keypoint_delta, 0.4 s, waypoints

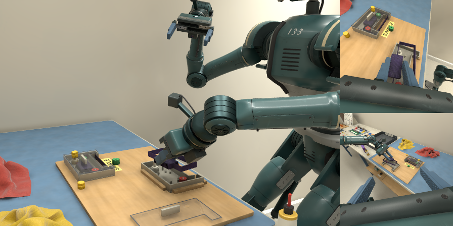R 56 13 1122, -28 47 -84, -96 -15 23, 110. L -4 280 750, -48 63 60, 78 -1 63, 29. Base. Camera 350, 0 23 97, 100 -1 0

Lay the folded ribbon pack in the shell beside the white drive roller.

R500500500 L495512502524499509523499526
